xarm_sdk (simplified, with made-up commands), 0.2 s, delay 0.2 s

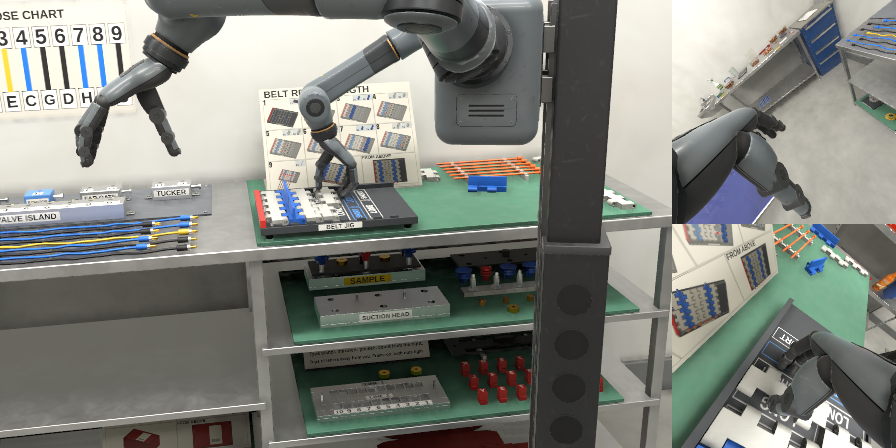R 424 -438 66, 33 3 -94, -90 -30 -33, 41, tips 17 18 124, 26 76 125, 6 76 124, -15 76 121. L 542 404 352, 0 0 -100, -92 -39 0, 96, tips 17 13 122, 29 -106 123, 6 -107 125, -18 -107 121. Base. Camera 38 1457 598, 19 -93 -31, -98 -18 -3
right.set_servo_cartesian([424.4, -438.1, 66.2, -160.9, -4.3, -73.0])
right.set_gripper_position(366)
right.move_thumb(16.8, 18.1, 123.5)
right.move_index(26.1, 75.6, 124.7)
right.move_middle(5.6, 76.2, 124.5)
right.move_ring(-15.2, 76.1, 121.2)
left.set_servo_cartesian([542.0, 403.8, 351.7, -179.9, -0.1, -67.2])
left.set_gripper_position(850)
left.move_thumb(16.9, 12.6, 122.0)
left.move_index(29.1, -106.0, 123.5)
left.move_middle(5.6, -106.9, 124.6)
left.move_ring(-18.0, -107.0, 121.0)
base.move(0.0, 0.0, 0.0)

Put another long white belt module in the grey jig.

right.set_servo_cartesian([431.8, -435.7, 65.2, -160.4, -4.3, -73.0])
right.set_gripper_position(361)
right.move_thumb(16.7, 18.3, 123.5)
right.move_index(26.1, 75.8, 124.7)
right.move_middle(5.6, 76.3, 124.4)
right.move_ring(-14.9, 76.4, 121.2)
left.set_servo_cartesian([541.8, 404.0, 351.7, -179.9, -0.1, -67.2])
